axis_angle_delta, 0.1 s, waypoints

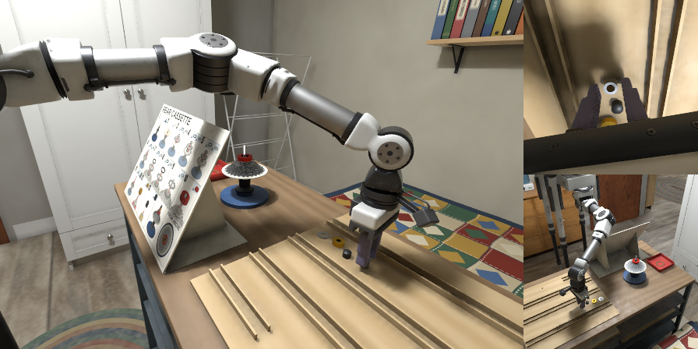R 777 -338 35, 0 0 -100, -99 -13 0, 29. Base. Camera 345 -548 377, 56 74 -38, 80 -60 3

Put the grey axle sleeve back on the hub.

position: 0.0 0.0 -0.6; rotation: 0.01 0.68 -0.74 0.4
base: 0.0 0.0 0.0
